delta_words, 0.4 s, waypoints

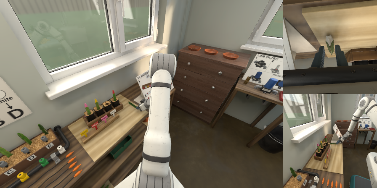R -21 691 675, -55 69 47, -66 -1 -75, 24. Camera 730, 0 64 77, 100 0 0

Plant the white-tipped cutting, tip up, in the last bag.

R left 5 down 6 away 3
